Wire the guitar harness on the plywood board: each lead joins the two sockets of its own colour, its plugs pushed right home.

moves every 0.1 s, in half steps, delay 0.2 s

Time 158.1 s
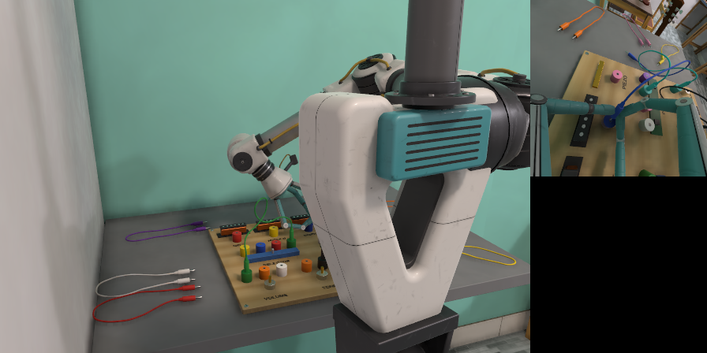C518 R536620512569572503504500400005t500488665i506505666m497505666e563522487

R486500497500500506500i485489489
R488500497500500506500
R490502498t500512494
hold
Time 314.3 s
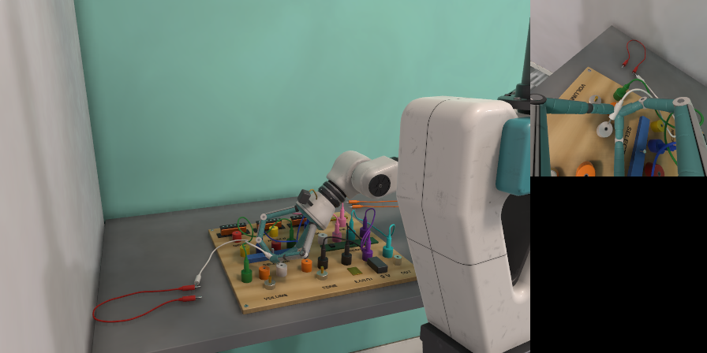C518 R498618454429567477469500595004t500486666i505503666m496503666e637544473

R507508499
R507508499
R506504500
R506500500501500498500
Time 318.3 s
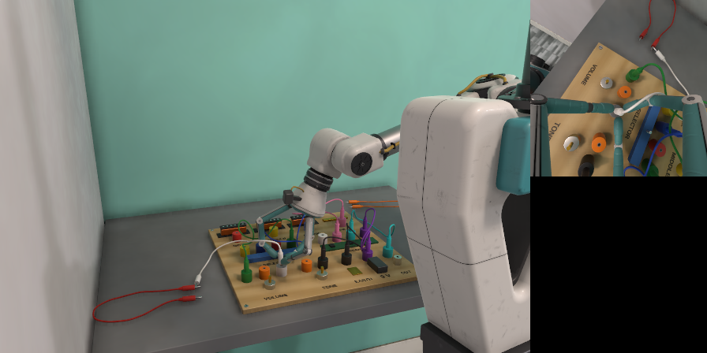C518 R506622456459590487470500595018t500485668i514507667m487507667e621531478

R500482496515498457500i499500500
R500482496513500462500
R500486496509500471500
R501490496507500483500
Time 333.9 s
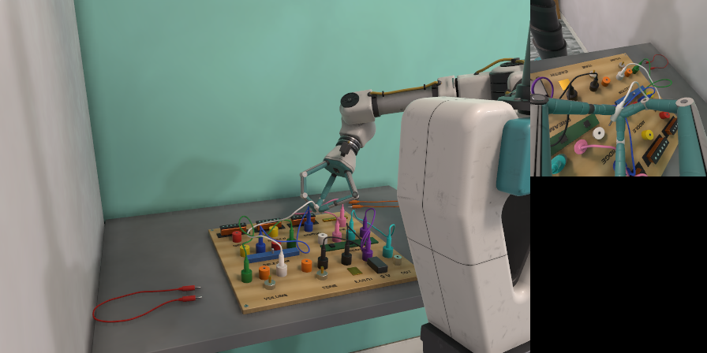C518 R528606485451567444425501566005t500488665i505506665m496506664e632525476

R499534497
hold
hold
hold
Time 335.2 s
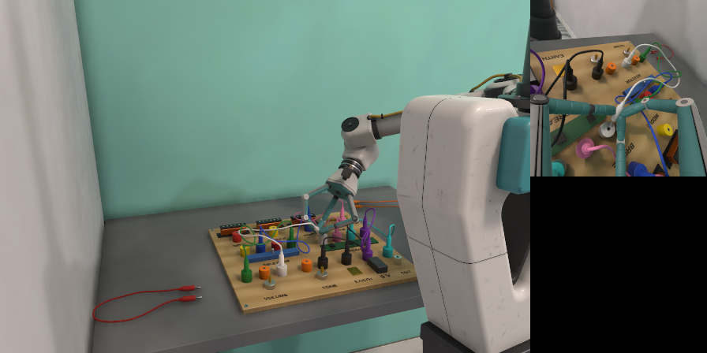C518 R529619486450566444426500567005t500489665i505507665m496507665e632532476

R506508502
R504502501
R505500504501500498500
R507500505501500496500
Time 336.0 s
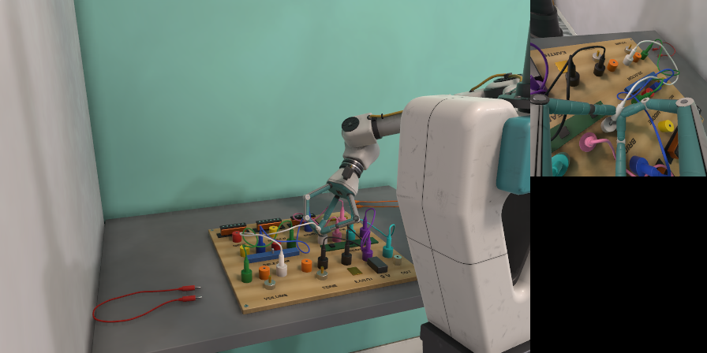C518 R530620488451568446426501567005t500489665i505507665m496507665e632532476

R511498511507500492500
R511500511507500492500
R511500511509500493500
R511502509507500494500i485488489m511487490
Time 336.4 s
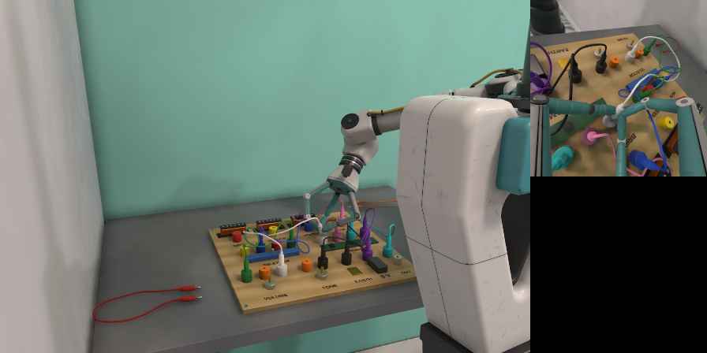C518 R531620489453572448426501567005t500489665i506507666m497507665e632530476

R510502506507500494500
R507504503
R506504502
R504508500
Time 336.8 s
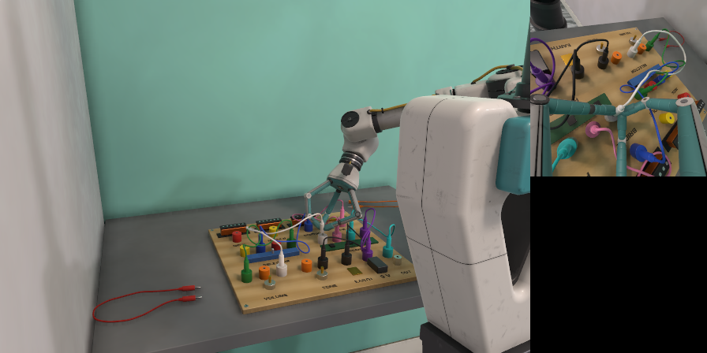C518 R533620491456576452426500567005t500490665i506506666m498508666e632528476

R504510500
R503510499
R501508496
hold
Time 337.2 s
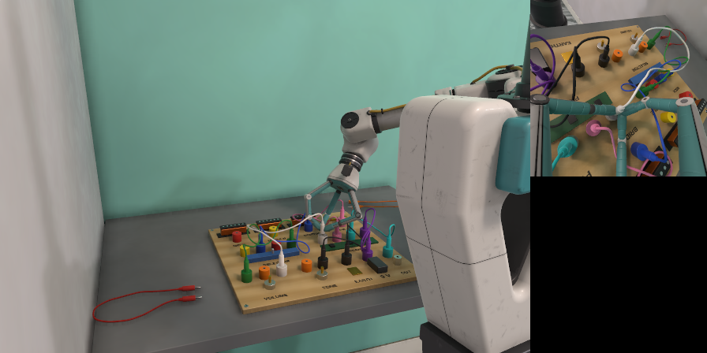C518 R533621491457576452426500567005t500490665i507506666m498507666e632528476

R500508494
hold
hold
hold
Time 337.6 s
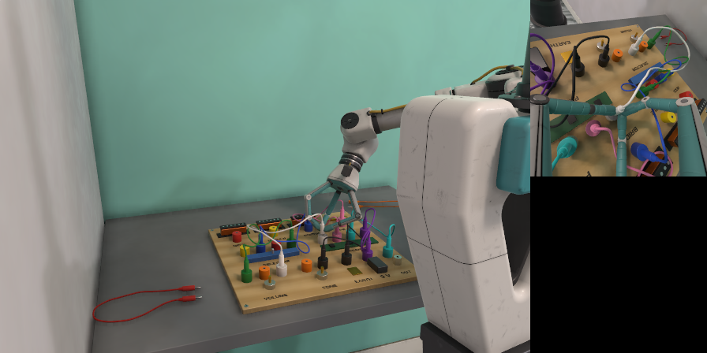C518 R533621491457576452426500567005t500490665i507506666m499507666e632528476

hold
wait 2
R499498497500500500500
hold
hold
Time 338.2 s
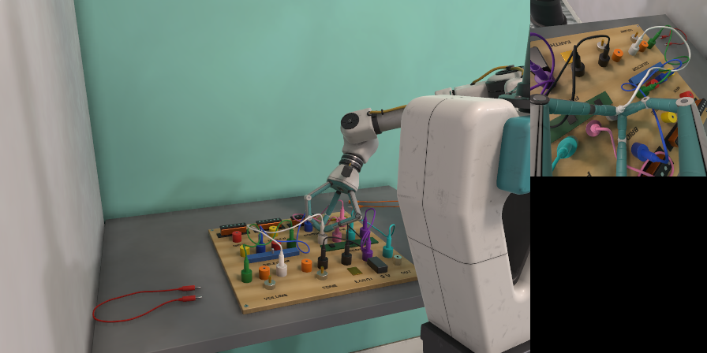C518 R533621491457576452426500567005t500490664i507506666m499508666e632528476

hold
hold
R499498497
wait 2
R500502496503500497500t500515493m512488489
R500504494507500494500t500512494i487490490m509490491
R500504494509500493500t500505499i496495496m500495497
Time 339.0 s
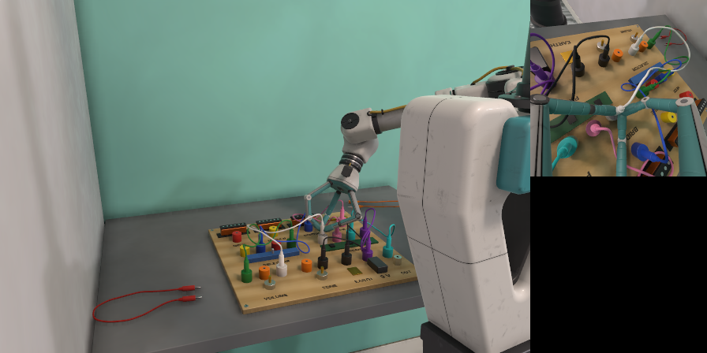C518 R533621491457576452426500567005t500490664i506506666m498508666e632528476

R500502494511500489500t500497502i504500500m492500500
R500498494518500481500t500495503i506501501m490501501
R500496494528500474500t500495503i506500502m489501502
R499488493536500469500i505500501m491500502
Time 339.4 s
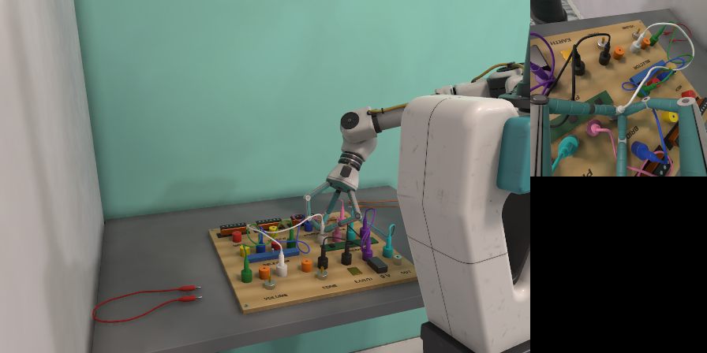C518 R533622492459580456426500568007t500489665i508507666m497508665e632526476

R500484494537500467500t500500501i501500501m494499502e468430500
R500482496537500467500t500501500i499500500m500499501e457430500
R501482498534500469500m503500500e451432498
R501482498534500469500e449442497
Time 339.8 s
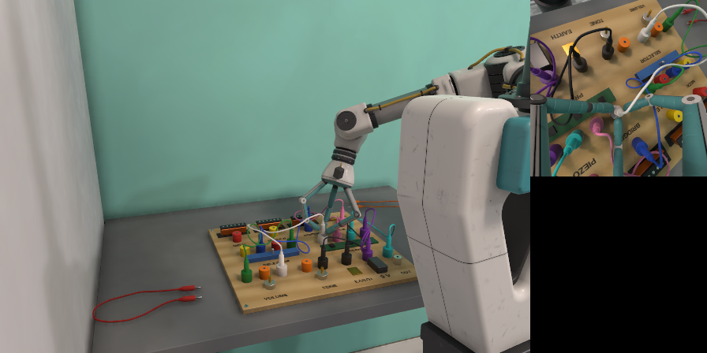C518 R535622492473592470426500568020t500485668i514508668m484508668e629517476

R501480496533500470500e449454497
R500484496529500475500e461478500
R499488497523500479500e474492500
hold
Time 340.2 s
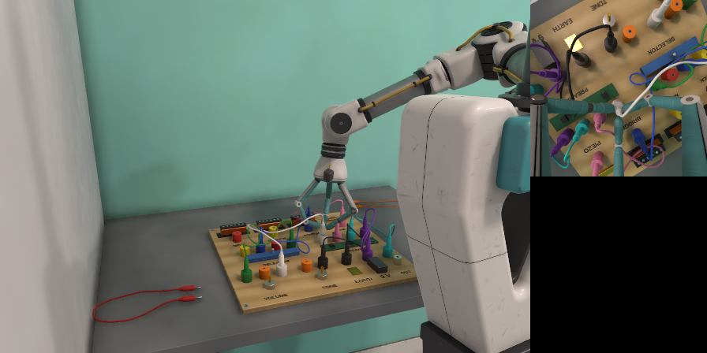C518 R536619493491599489426501568017t500485668i513507668m487508668e620506475

hold
R499496497
hold
hold
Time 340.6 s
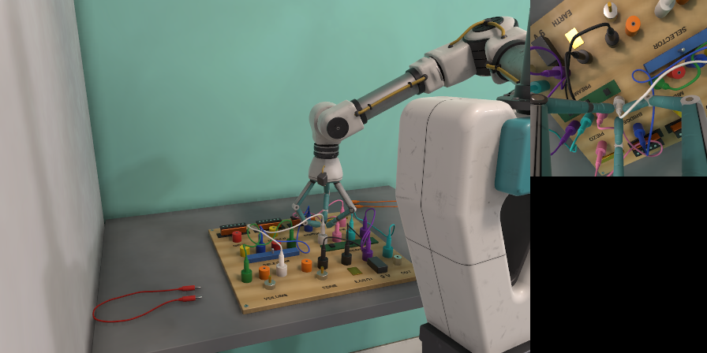C518 R537618494500600499426501568017t500485668i513507668m487508668e617504475

R498492499t500506500i495497500m505497500
R498488499
Rt500506500
R499496497t500506500i500500499m505497500
R501500498t500501499i500500499
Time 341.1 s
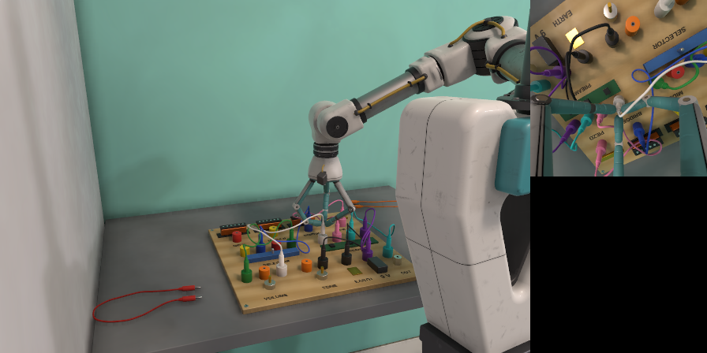C518 R536618494500600499426501568010t500489668i510506668m490506668e617504475

R501502498m505497500
Rt500506496i494496497m505497496
R499502497t500516490i483490489m516491488
Rt500524482i473485479m525486478
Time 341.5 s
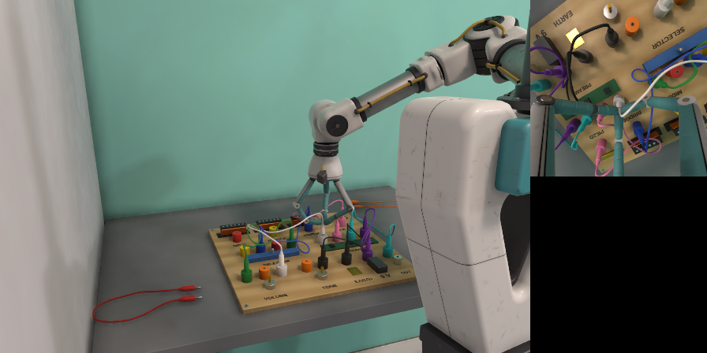C518 R536617494500600499426501568004t500492668i510505668m495503668e617504475

Rt500524481i470483476m527484476
hold
hold
hold
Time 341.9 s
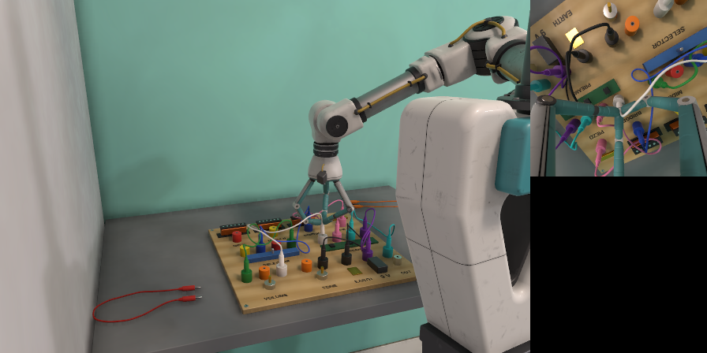C518 R536617494500600499426501568001t500496666i510506667m496503666e617504475

hold
R504504495
R507508494
R509512495
R510516496
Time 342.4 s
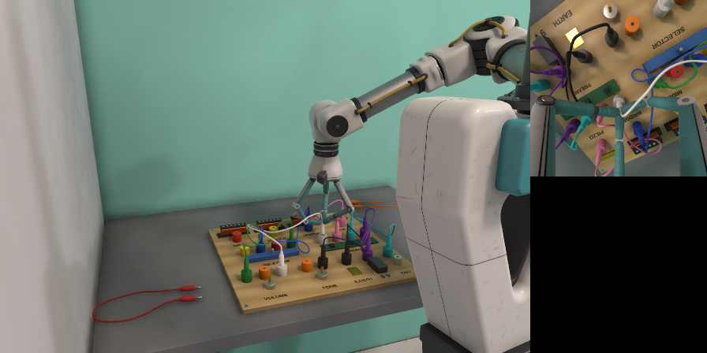C518 R536617494500600499426500568001t500496665i510506667m496504665e617504475

R509520495501500498500
R508524497
R506526496
R505524493
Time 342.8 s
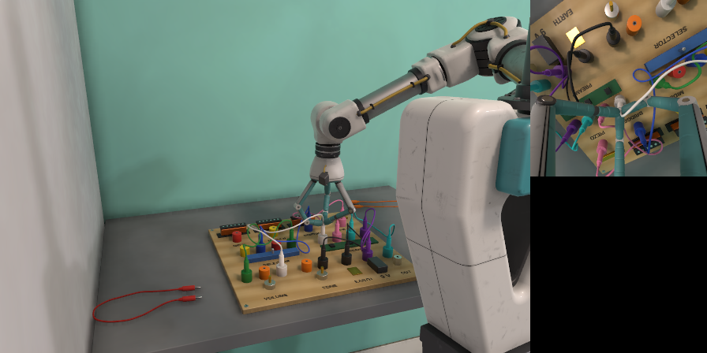C518 R537618494500600500426500568001t500496665i510506667m496504665e618505475

R505524493
hold
hold
R505514493t500522484i470482478m526483480
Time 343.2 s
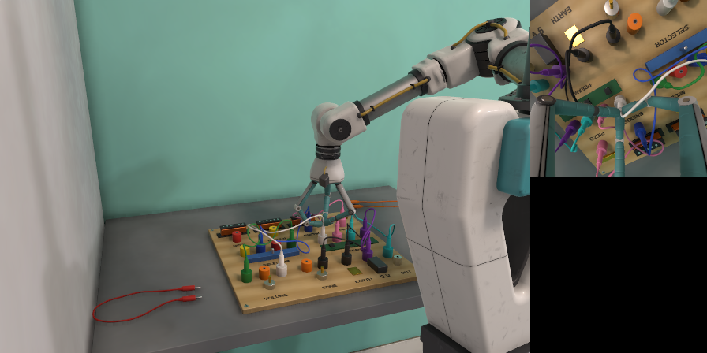C518 R537619494499600500426499568002t500497664i510507666m496505664e618505476

R505506493t500514490i478486485m518487487
R505502493t500498499i493495496m501497498
R505494493t500486503i505502501m489504503
R505480493t500484503i507503501m486506503
R501458492t500486503i509504502m486507503e507478494
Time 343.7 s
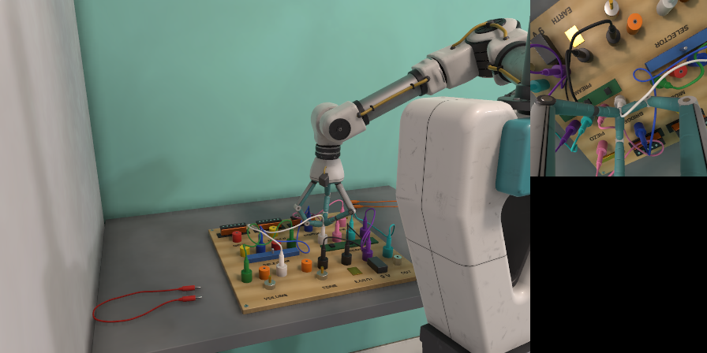C518 R537619494500600500426500568001t500496664i510506666m496504665e618505476

R486424486502502501500t500496501i504502501m495503501e498456488
R467404474500508500500t500501500
R438414451500516500500t500502500i499500500m502499500
R410442429500522500500
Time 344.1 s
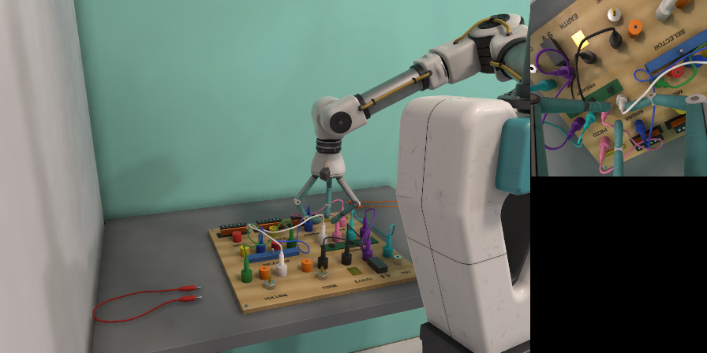C518 R538613493500600500427500568028t500479667i517510667m482510667e619502475

R392470415501526498500e403478493
R384486408501528498500e390482490
R382494407500528500500e386484484
R382498407500528500500
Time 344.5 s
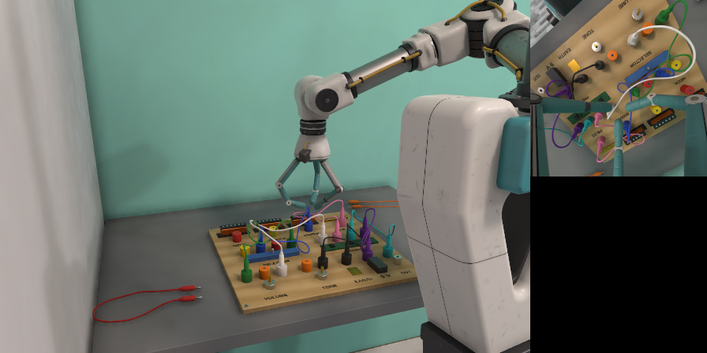C518 R525602484500600500434500576025t500481667i517510667m484510667e609495473

R384500408499530502500
R382502407499530502500
R384504408499530502500e385506464
R384506408500528500500e383508457
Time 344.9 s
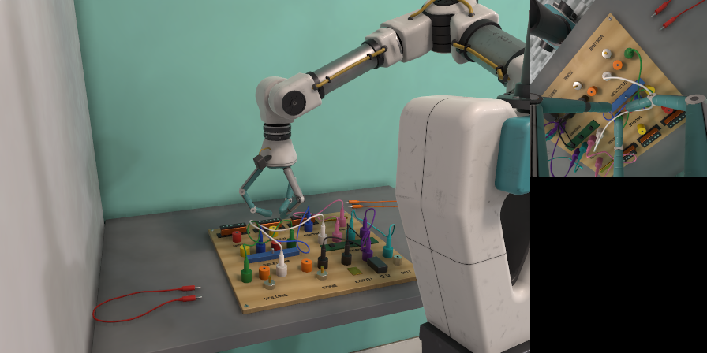C518 R505602469501600500448500586025t500481667i517510667m484509667e588493470

R384510408500528500500e384512451
R384516408502528501500e385524447
R386526409501528503500e387534444
R393540414501526503500e396542443
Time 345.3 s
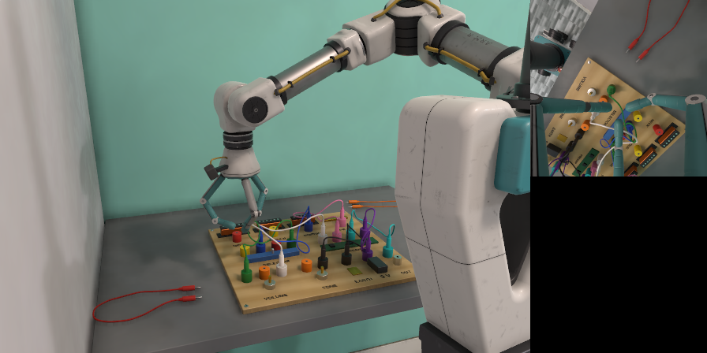C518 R487602456501600500462501592025t500481667i517510667m484509667e568494463

R417562434499520502500e415550453
R445580454499514502500
R475576477
R491556490
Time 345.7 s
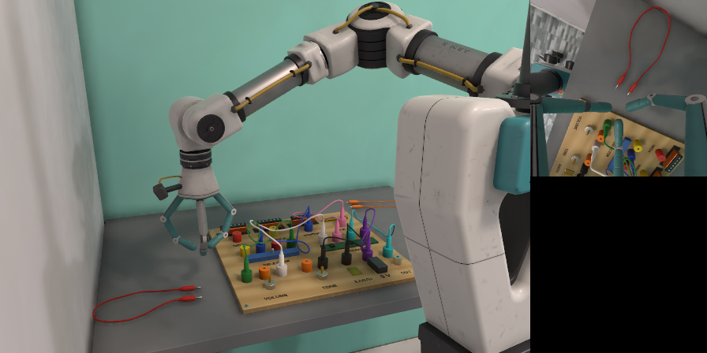C518 R467609440501600500478500598025t500481667i517510667m484509667e550500453

R499530497
R501512498
hold
R501500498
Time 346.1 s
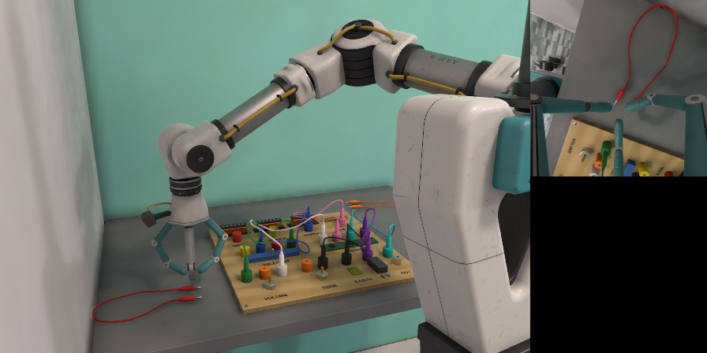C518 R463620437501600499482501598025t500481667i517510667m484509667e545507451

hold
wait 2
R497510497
R491522496e490530498
R487542495500502500500e487554501
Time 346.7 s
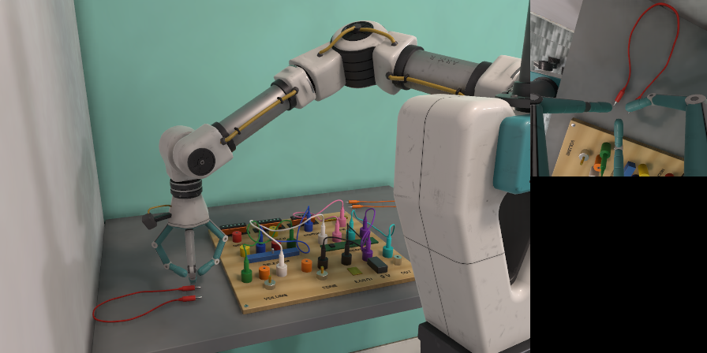C518 R463621437500600500481500598025t500481667i517510667m484509667e545507452

R486552497e485562500
R491554496e491568505
R494546498e497564507
R499534497e503554510
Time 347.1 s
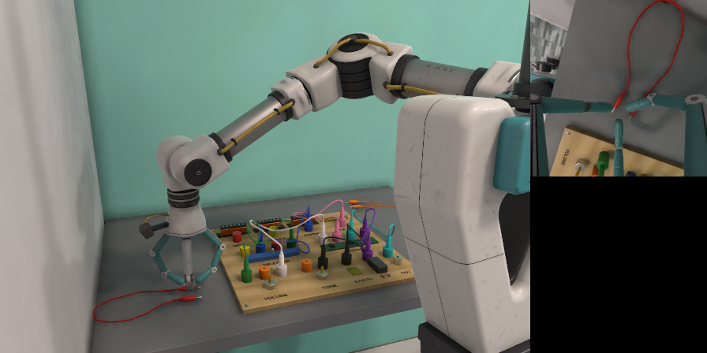C518 R461626437500600499482501598025t500481667i517510667m484509667e543514452

R501520498
R501510498
hold
hold
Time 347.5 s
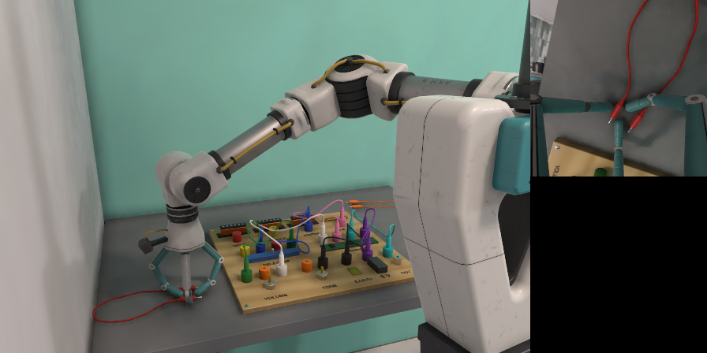C518 R461633437500600499482501598025t500481667i517510667m484509667e543522453

Rt500502501i498499500m502499500
R499502497t500504501i496497500m504497500
Rt500504501
Rt500504500i496498500m504497500
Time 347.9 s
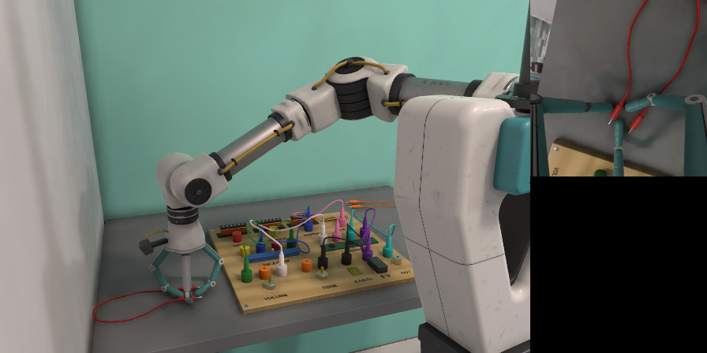C518 R461634437500600499482501598022t500483667i516509667m485509667e543523453

Rt500500501i496498500m504498500
R500504500t500502499i497498498m503498498
Rt500508495i491494494m509495494
Rt500514491i486491489m514491489
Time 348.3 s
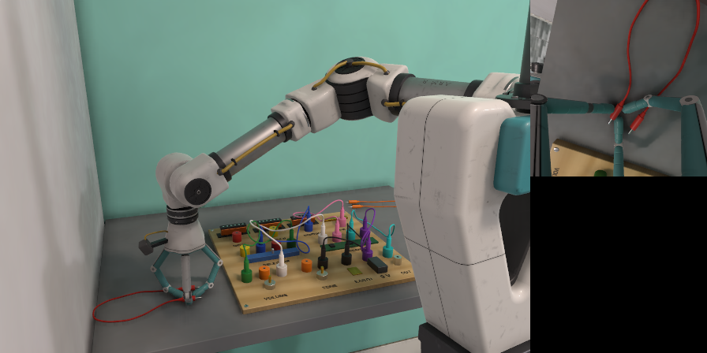C518 R461634437500600499482501598014t500486667i511507668m489507668e543523453

Rt500515491i485491489m515490489
Rt500515492i487490491m513490491
Rt500514493
Ri487490492
